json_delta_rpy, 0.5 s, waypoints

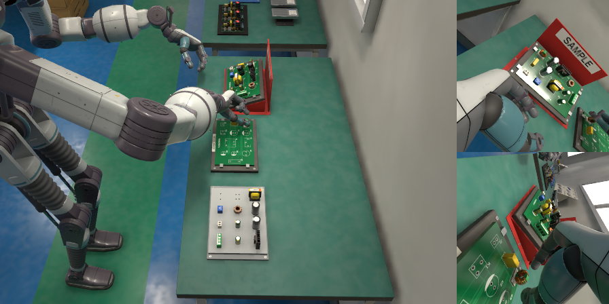R 697 164 65, 71 4 -70, -2 100 5, 22, tips 21 29 153, 22 87 155, 9 54 93. L 492 427 101, 27 -87 -41, -78 -45 44, 30, tips 21 -33 153, 30 -83 154, 6 -83 154. Base. Camera 669 -1013 1122, -2 69 -73, 100 4 1

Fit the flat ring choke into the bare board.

{"right": {"position": {"x": -12.1, "y": -189.3, "z": 18.6}, "rotation": {"roll": 0.0, "pitch": -4.7, "yaw": 0.4}, "thumb": {"thumb_x": 0.1, "thumb_y": 0.1, "thumb_z": 0.0}, "index": {"index_x": 0.0, "index_y": -0.7, "index_z": 0.0}, "middle": {"middle_x": -0.1, "middle_y": 0.2, "middle_z": -0.5}}, "left": {"position": {"x": 0.0, "y": 0.0, "z": -0.2}, "thumb": {"thumb_x": -0.3, "thumb_y": 0.6, "thumb_z": -0.2}, "index": {"index_x": 0.0, "index_y": 0.4, "index_z": 0.2}, "middle": {"middle_x": 0.0, "middle_y": -0.3, "middle_z": -0.3}}, "base": {"forward": 0.1, "left": 0.0, "turn_left": 0.0}}
